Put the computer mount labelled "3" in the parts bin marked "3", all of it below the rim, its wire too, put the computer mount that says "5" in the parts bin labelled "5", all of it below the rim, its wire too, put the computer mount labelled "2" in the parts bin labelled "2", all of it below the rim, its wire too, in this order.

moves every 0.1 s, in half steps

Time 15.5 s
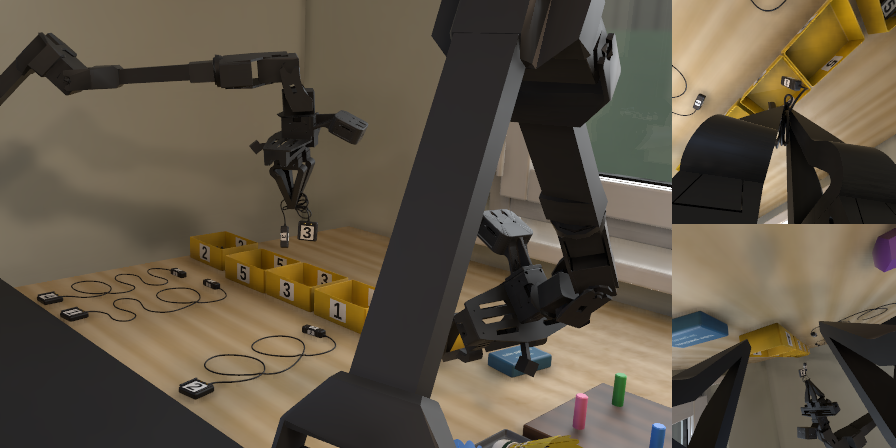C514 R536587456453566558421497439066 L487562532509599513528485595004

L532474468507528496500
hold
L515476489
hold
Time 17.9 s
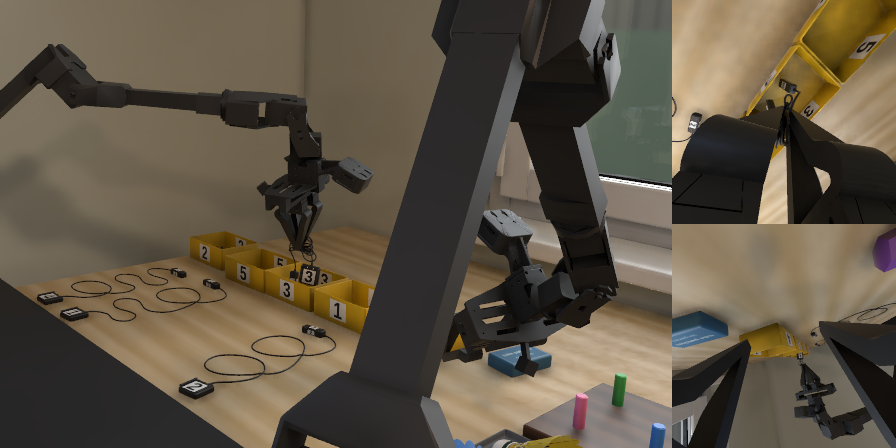C514 R536587456453566558421497439066 L489577529508599514538484591004

L508518521
L512516532
L515522542
L516532544
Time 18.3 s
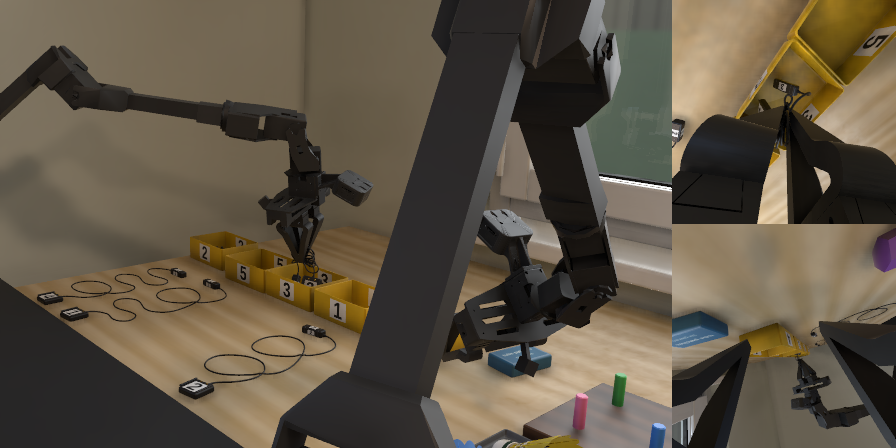C514 R536587456453566558421497439066 L490583531510598514538483591004

L517536541
L518532531
L519528521
L516526504
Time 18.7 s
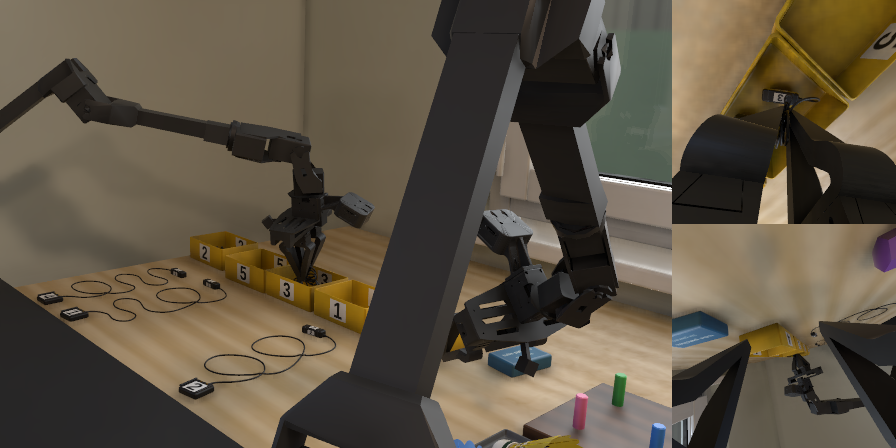C514 R536587456453566558421497439066 L491592536509599514538483591004

L514522492
L510510490
hold
L503500489
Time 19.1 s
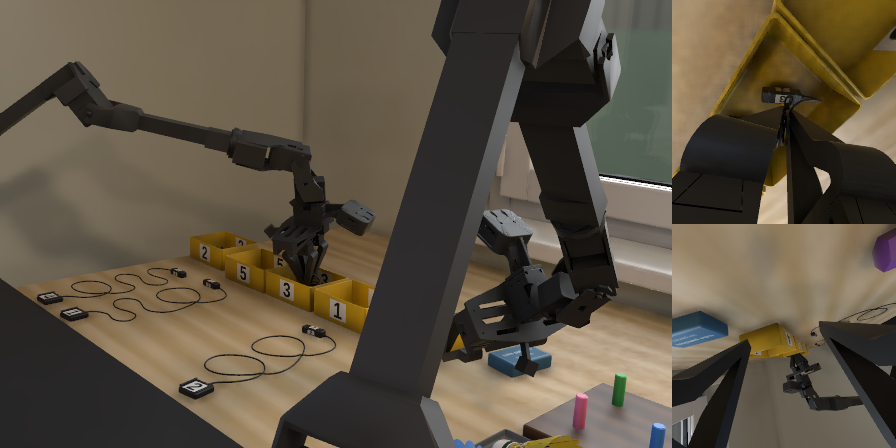C514 R536587456453566558421497439066 L492595536511598515538482591004

hold
L499500491498500501512
L498498489
hold
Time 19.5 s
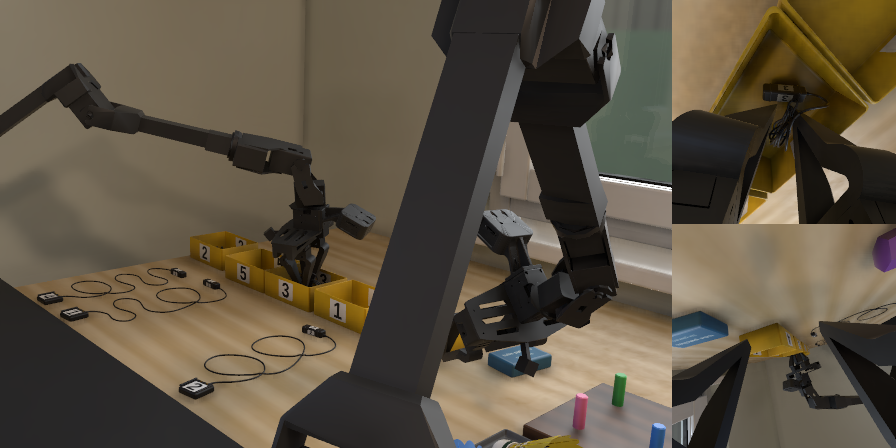C514 R536587456453566558421497439066 L492596536511598514538483591016

hold
L504484495501500497500
L505468497
L508448498
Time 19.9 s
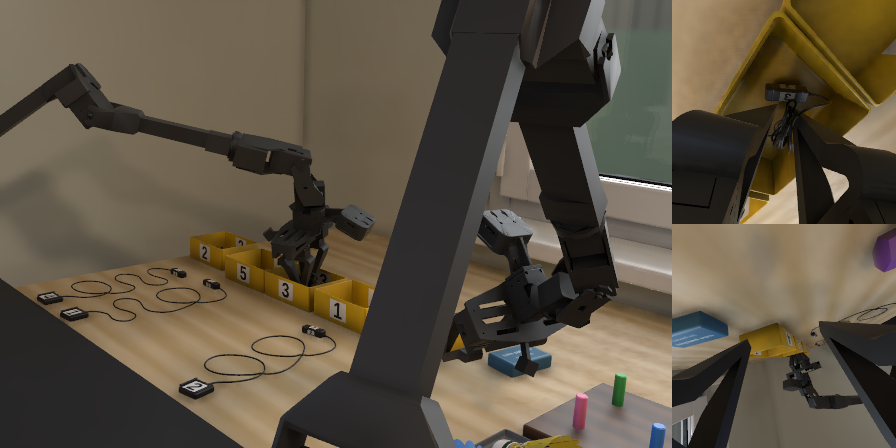C514 R536587456453566558421497439066 L491597536510599514538483591016

L513420502
L521390504500500493509
L528370505499502487500
L533358504495502480522
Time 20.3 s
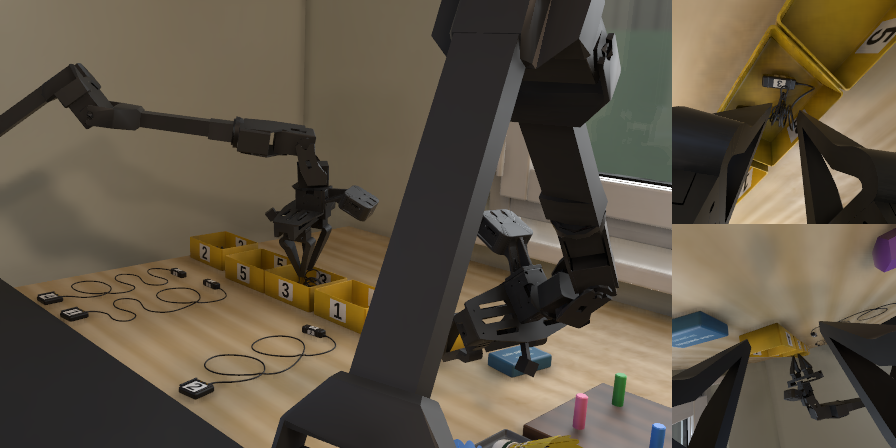C514 R536587456453566558421497439066 L492588535508599513539485591040

L541348499489502469500
L548334495484502461510
L549338493482502457500
L543356491486502460500
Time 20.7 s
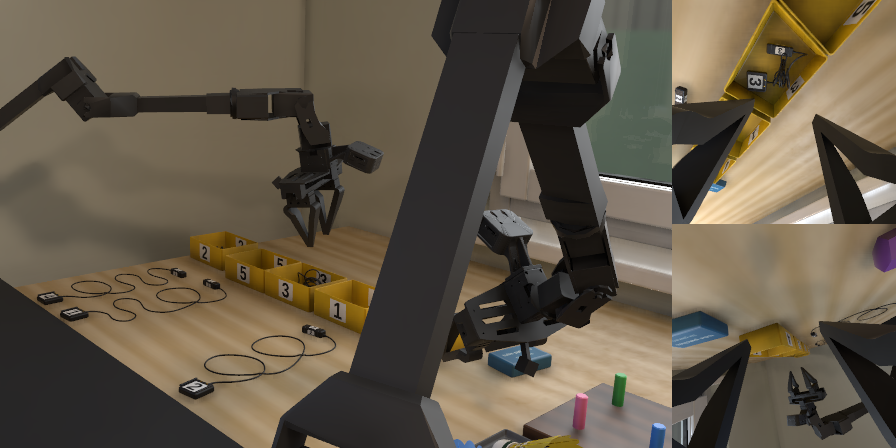C514 R536587456453566558421497439066 L497573534520598505538488592056

L533384493491502468500
hold
hold
hold
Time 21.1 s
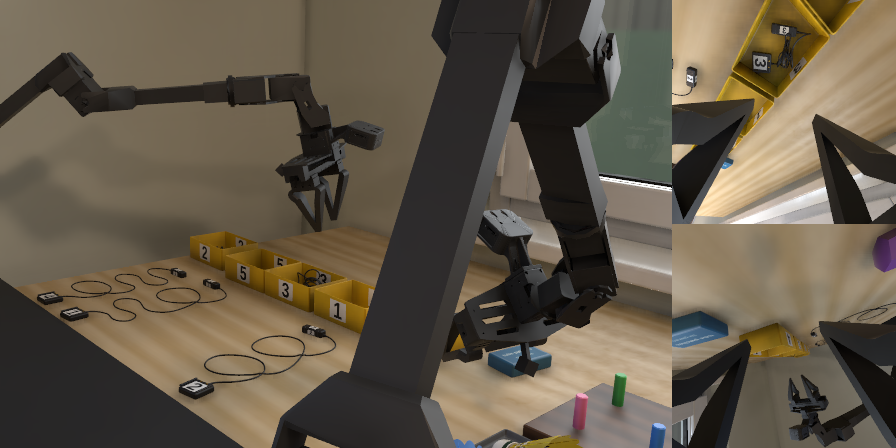C514 R536588456453566558421497439066 L500568532526596501538489592056

L504454514499496491496
L499474522498492497500
L490502536493484504496
L487534545491478512500
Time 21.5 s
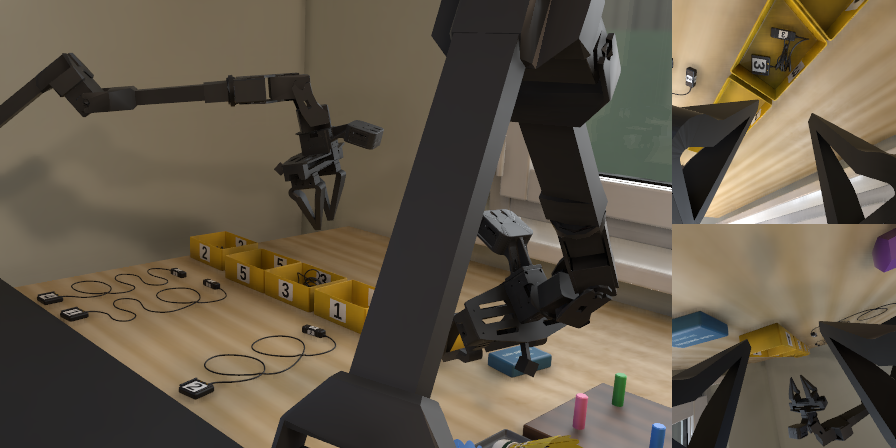C514 R536587456453566558421497439066 L498569534524597500534491594049

L486562543488478516496
L489568537492480514500
L497558523493488508496
L502546508498494504500
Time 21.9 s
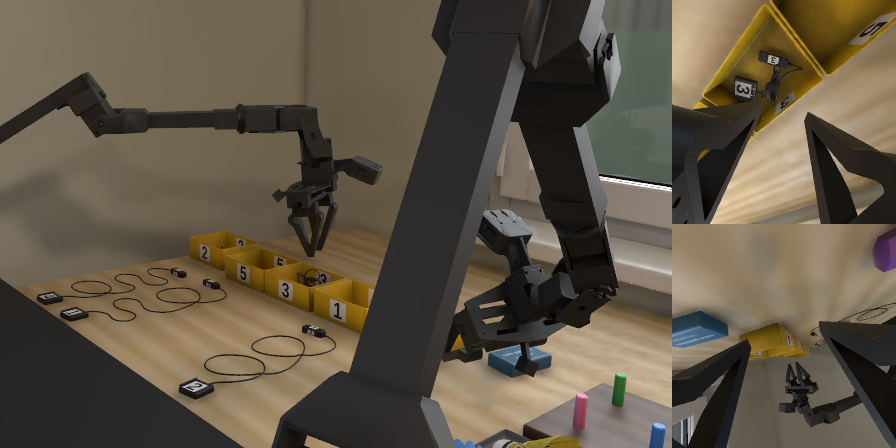C514 R536588456453566558421497439066 L495583540513599497526499597041

L507534492498498501496
L506524478500498500500
L497516463500498500496
L491510452501500502500
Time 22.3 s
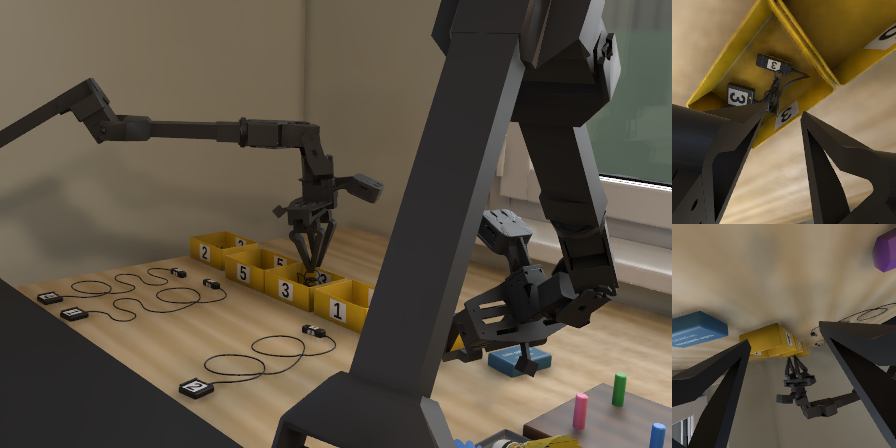C514 R536588456453566558421497439066 L495588539512599498524499597033

L485508446498502501496
L483516443
L486516448497504502496
L489516458
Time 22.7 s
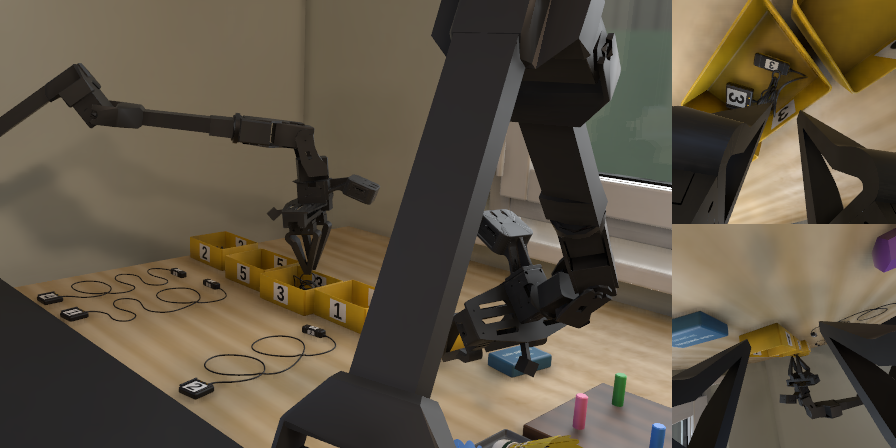C514 R536588456453566558421497439066 L494588536513599498524498597026

L492516463498502504496
hold
L493516465497504506496
hold
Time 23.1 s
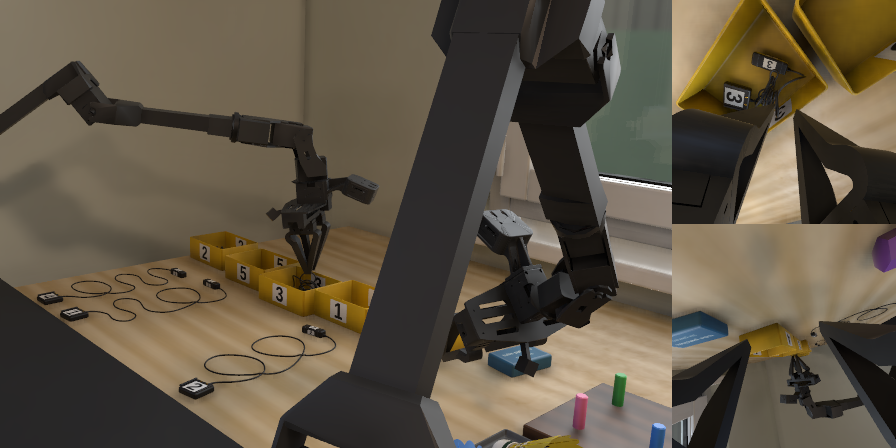C514 R536588456453566558421497439066 L494588536514599499523498597019

L493516465496504505496
hold
L494516466496504505496
hold
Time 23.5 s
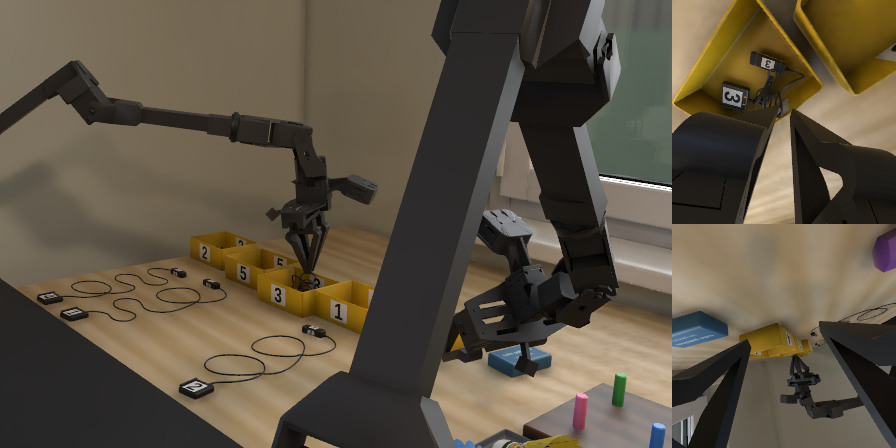C514 R536588456453566558421497439066 L493588535514599499523498597012

L494516466496504505497
hold
L494516466496504505497
L495516468
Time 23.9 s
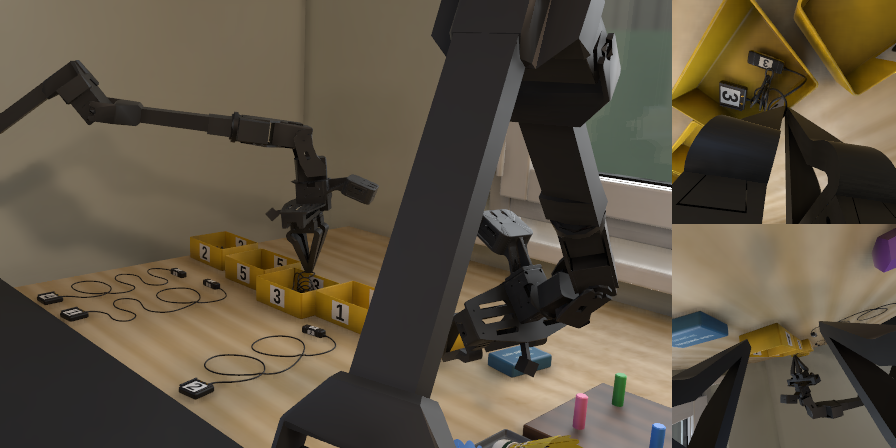C514 R536588456453566558421497439066 L493588535514599499523498597002

L497504479498504504497
L500486488
L505464497
L515436503499504498518
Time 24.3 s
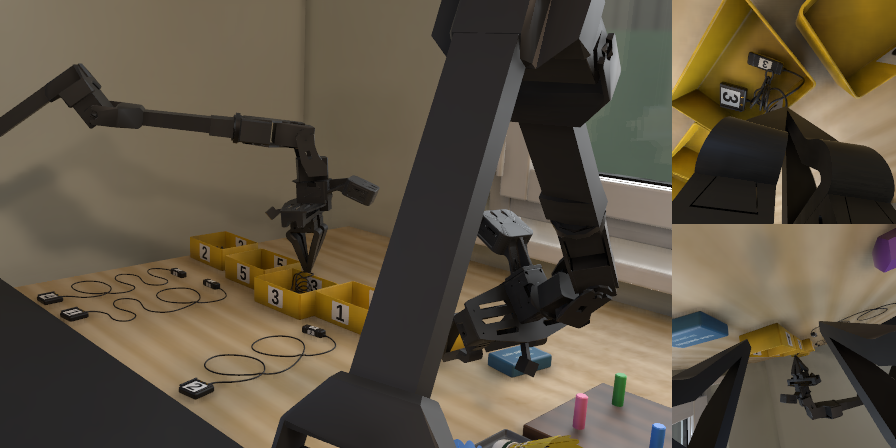C514 R536588456453566558421497439066 L493588535510599497524500597000

L526406501500502488500
L536384498501502478531
L542376492503500473500
L546368487505500465512
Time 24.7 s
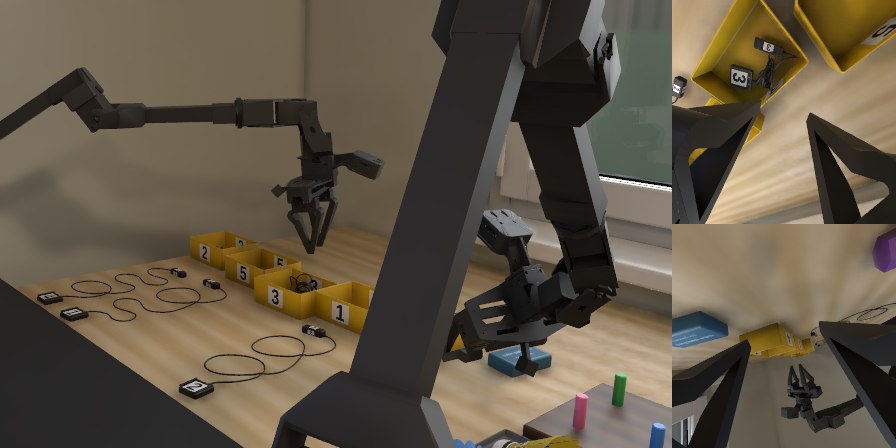C514 R536588456453566558421497439066 L496577535516599498524498597055

L546372483505500465500
L539380480504502467500
L529396483503502473500
L520414491
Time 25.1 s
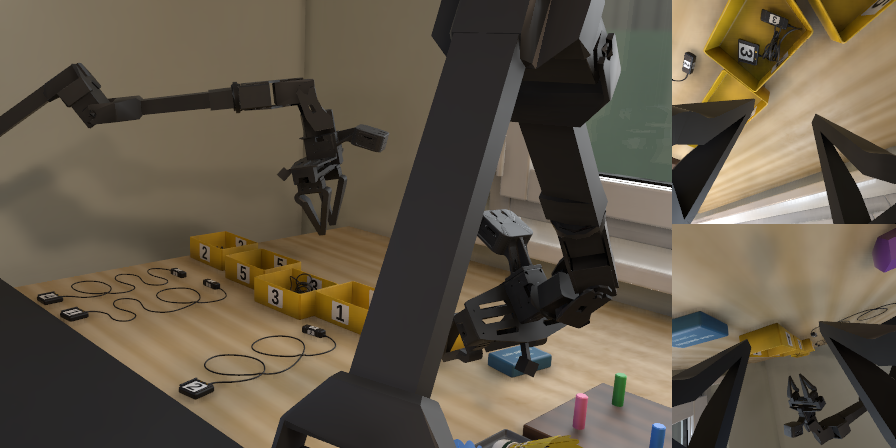C514 R536588456453566558421497439066 L501569533525597499525495597056

hold
hold
L508438498501492486497
L504440495500484488492
